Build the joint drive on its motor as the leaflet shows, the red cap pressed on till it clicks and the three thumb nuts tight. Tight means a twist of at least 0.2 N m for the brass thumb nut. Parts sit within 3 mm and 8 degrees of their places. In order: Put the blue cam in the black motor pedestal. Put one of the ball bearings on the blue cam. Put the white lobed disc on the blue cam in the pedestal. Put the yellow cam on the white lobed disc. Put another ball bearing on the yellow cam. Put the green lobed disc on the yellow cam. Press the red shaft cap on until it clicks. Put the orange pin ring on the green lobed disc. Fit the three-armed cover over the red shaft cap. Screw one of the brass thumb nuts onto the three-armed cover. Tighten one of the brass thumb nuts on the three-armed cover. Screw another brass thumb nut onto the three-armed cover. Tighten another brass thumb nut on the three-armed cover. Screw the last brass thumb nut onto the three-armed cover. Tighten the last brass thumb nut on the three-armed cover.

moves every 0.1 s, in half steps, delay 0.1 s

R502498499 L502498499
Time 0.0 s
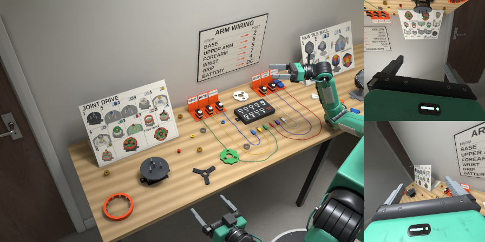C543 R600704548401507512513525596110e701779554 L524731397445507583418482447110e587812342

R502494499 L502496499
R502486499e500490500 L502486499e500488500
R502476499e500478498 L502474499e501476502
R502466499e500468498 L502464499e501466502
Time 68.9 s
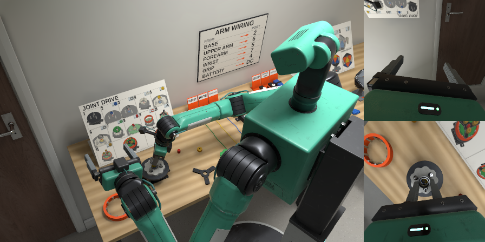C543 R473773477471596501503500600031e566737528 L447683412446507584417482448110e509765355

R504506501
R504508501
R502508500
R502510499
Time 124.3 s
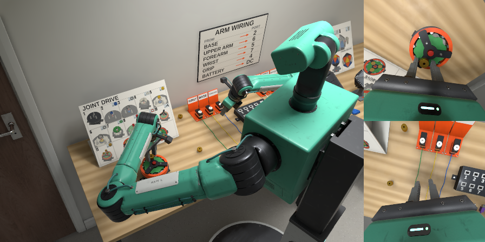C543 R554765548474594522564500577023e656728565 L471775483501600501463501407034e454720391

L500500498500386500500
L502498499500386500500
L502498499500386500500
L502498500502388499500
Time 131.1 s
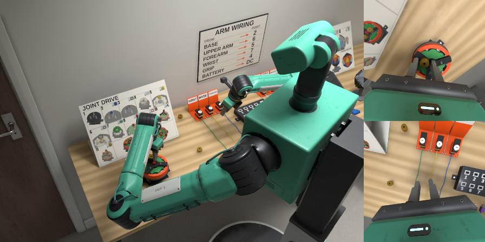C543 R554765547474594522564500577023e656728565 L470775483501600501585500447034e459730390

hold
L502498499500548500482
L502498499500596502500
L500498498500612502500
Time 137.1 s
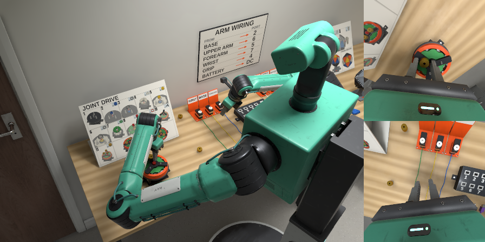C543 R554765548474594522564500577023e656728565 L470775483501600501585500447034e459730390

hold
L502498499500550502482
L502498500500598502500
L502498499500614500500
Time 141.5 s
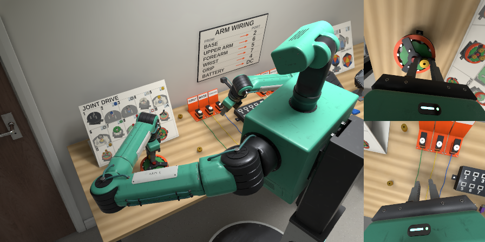C543 R554765548474594522564500577023e656728565 L470775483501600501434500575033e450709392

L502498500502392499500
L502498499502394499500
L500498498500392500500
L500500498500392500500
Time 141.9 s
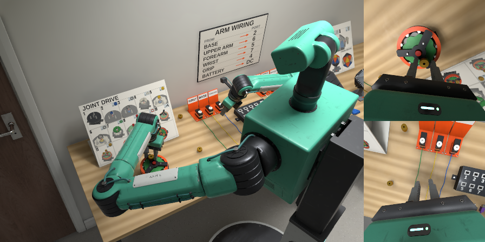C543 R554765547474594522564500577023e656728565 L470775483501600501400501503033e451713391

L502500499500392500500
L502498499500392500500
L502498500500392498500e506516501
L502500499500392498500
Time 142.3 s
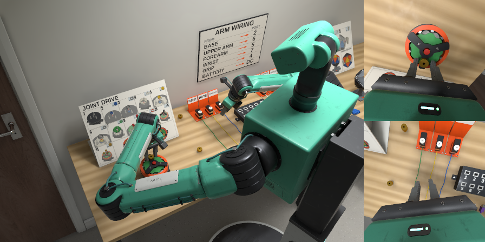C543 R554765548474594522564500577023e656728565 L470776483501600501430501428033e453717391

L500498498500392500500
L502498499500394500500
L502498499500394500500
L502498499500392500500
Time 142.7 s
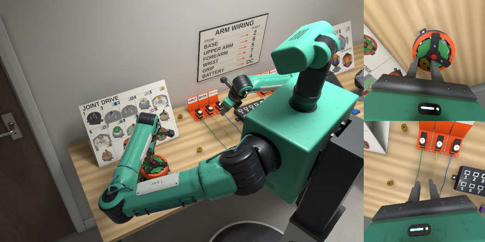C543 R554765547474594522564500577023e656728565 L471776483501600501505501400033e455722390

L500498500500390500500
L500500498500398498500
L500500498500438500500
hold
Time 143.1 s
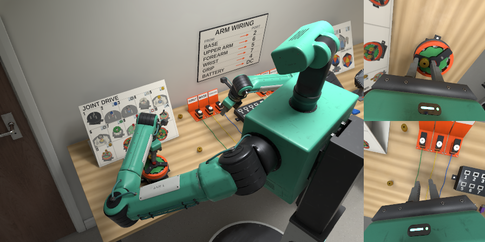C543 R554765547474594522564500577023e656728565 L470776483501600501567500426033e458727390

L502498499500498500500
hold
L502498499500508500482
L500498498500548500500
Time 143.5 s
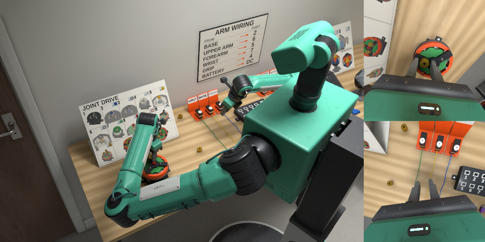C543 R554765548474594522564500577023e656728565 L471776483501600501566500425032e458727391

L500498498500592500500
L500498498501610502500
L500498498501614502500
L499498498500614502500
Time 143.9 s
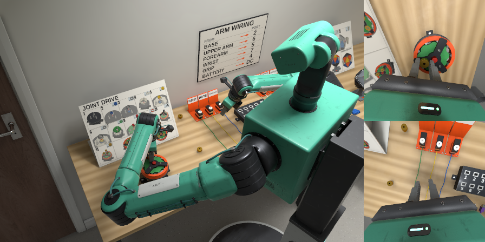C543 R554765548474594522564500577023e656728565 L471776483501600501495501400025e455722390

L499498498500614502500e486470505
L499498498500614502500
L499498498500614502500
L499498498500614502500
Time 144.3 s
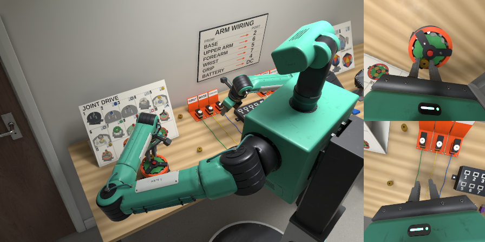C543 R554765548474594522564500577023e656728565 L471776483501600501420502440025e453716391

L499498498500614502500
L500498498501616502500
L500498498501614502500
L500498498499614504500
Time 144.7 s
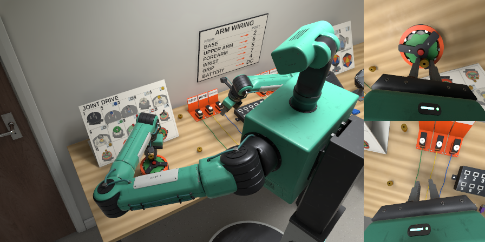C543 R554765548474594522564500577023e656728565 L471776483501600501403501522025e451712391

L500498498499614504500
L500498498500614502500
L500498498500616500500e492476506
L500498498500614502500
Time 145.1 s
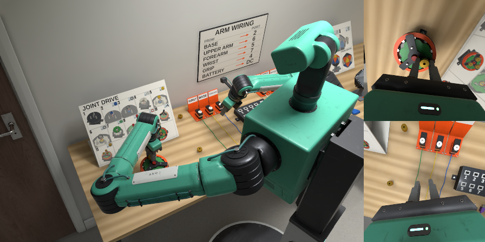C543 R554765547474594522564500577023e656728565 L471776483501600501455500589025e450708392

L500498498500614502500
L500498498500614502500
L500498498500614500500
L500498498500616500500
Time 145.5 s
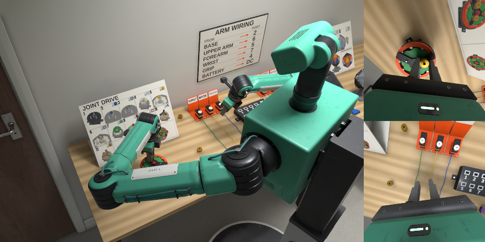C543 R554765548474594522564500577023e656728565 L471776483501600501538499592026e449704393

L501498496500608502500
L499498496500568502500
hold
hold
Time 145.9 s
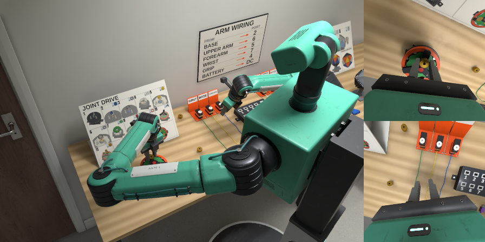C543 R554765548474594522564500577023e656728565 L471776483501600501579499562025e448702394

hold
L499498498500526502500
L499498498500546502500
L499498496500534500500
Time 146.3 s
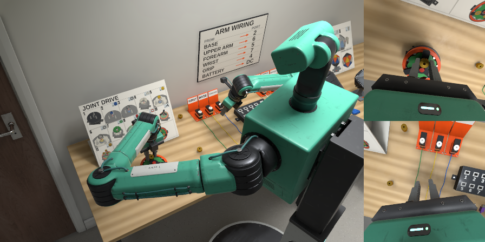C543 R554765548474594522564500577023e656728565 L471776483500600501588499547025e448701394

hold
hold
L499498498500522502500
L499498498500544502500e498488508
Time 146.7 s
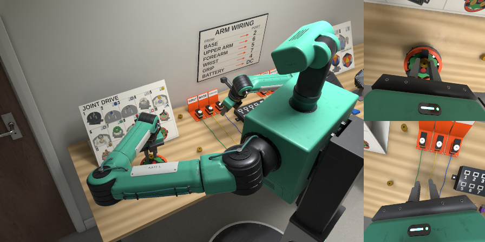C543 R554765548474594522564500577023e656728565 L471776483501600501593499536025e448701394

L499498498500534502500
hold
hold
hold
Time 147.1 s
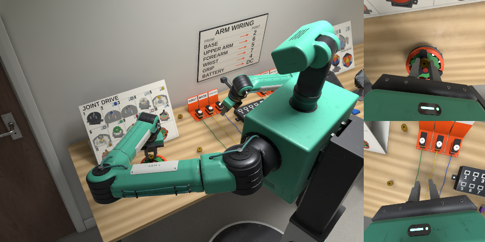C543 R554765548474594522564500577023e656728565 L471776483501600501598499522025e448699394

L499498498500500500511
L500498498
hold
hold
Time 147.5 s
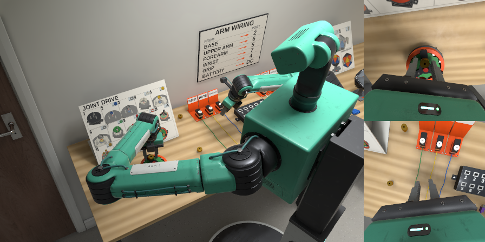C543 R554765547474594522564500577023e656728565 L471776483501600501598499522036e448699394

hold
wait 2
R488506483502478492521 L502482499
R473514467506456483500 L499466496500496502500
R457522448508440477500 L483464477501480504500
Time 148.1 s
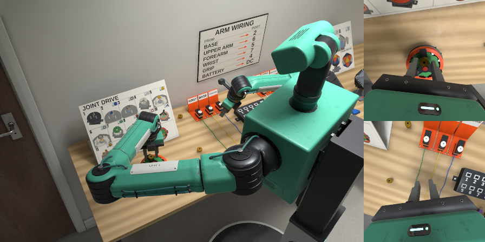C543 R551767544476595520550495586044e650729566 L471772483500600501597500523036e447698394

R446528433506428475500 L466468455502462507500
R438532425504420474500 L447474430504448509500
R435536420504416476500 L433480412508440510500
R435544420501412478500 L425484402510434511500
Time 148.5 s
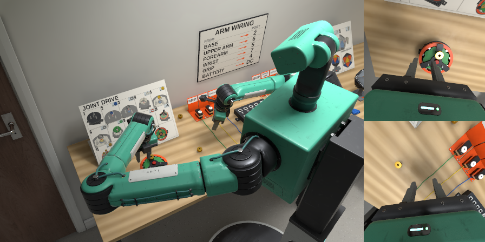C543 R538775529486598512491486599044e627733565 L459767469493600503582504557036e448694377

R440550426497412479500 L426486400512430511500
R453554441495416480500 L426488400514426512500
R465556457494422484500 L425488404516426512500
R481550475495434488500 L427490404516428512500
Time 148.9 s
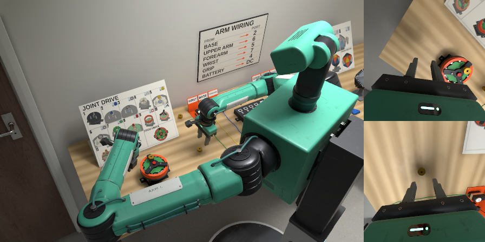C543 R526787515496600504433495574044e608733561 L442764447482598506540502592036e454691353

R494538490494446492500 L427492404518430511500
R500518498495468497500 L432496407520434509500
L440500417520440509500
L455506440517448508500
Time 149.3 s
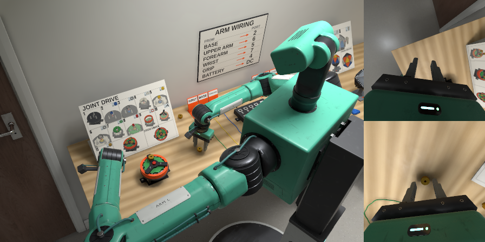C543 R525792514500600500416500554044e606733561 L426764427471595508490489599036e463687335

L472512462515460508500
L487510485509478504500
R502500500 L499502496502492500500
hold
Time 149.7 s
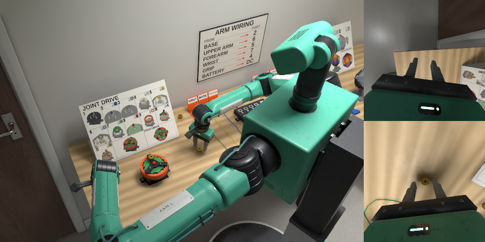C543 R525792514500600500416500554044e606733561 L422766422467594508472482594036e465686332

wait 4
L504496501
hold
L504498501
hold
hold
R500506502
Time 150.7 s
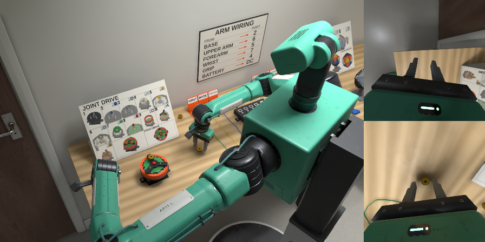C543 R525792514500600500416500554044e606733561 L422766422467594508472482594036e465686332

R500516502502500500500
R500518500
R502514500
R502508500
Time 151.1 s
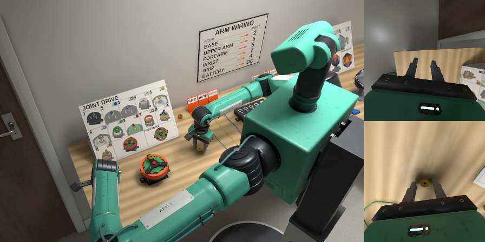C543 R525796514500600501416499554044e605734560 L422766422467594508472482594036e465686332

R502504500
hold
hold
hold
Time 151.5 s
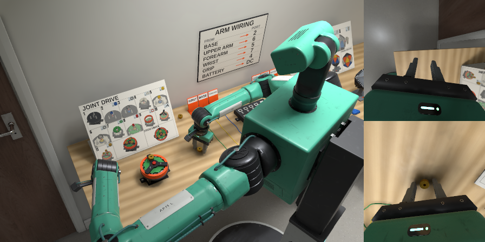C543 R525797514500600501416499554044e605734560 L422766422467594508472482594036e465686332

R502498499500500500460
R502498499500500500460
R502498500500500500460
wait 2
R502498500500500502460
hold
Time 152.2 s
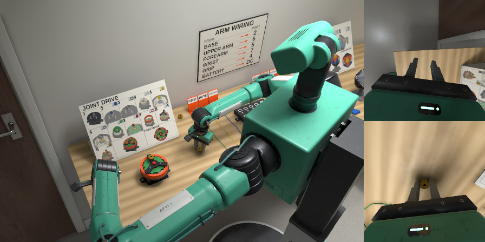C543 R525797514500600501416499554025e605734560 L422766422467594508472482594036e465686332

R502498499500500500500
hold
hold
hold
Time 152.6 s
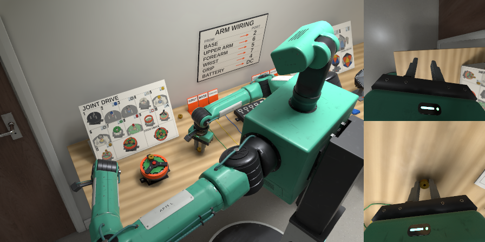C543 R525797514500600501416499554025e605734560 L422766422467594508472482594036e465686332

hold
R504498501
hold
R504498501
hold
R502498500
hold
R502494500500498500500
R502478500500484500500
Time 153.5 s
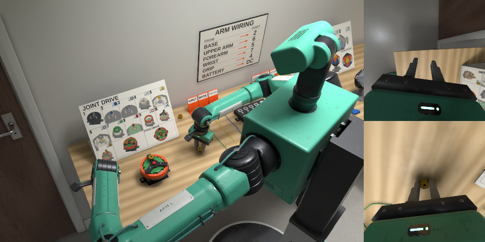C543 R525796514500600501416499554025e605734560 L422766422467594508472482594036e465686332

R499458498500466500500
R488436489500452500500
R476424480500442500500
R459424465500434500500
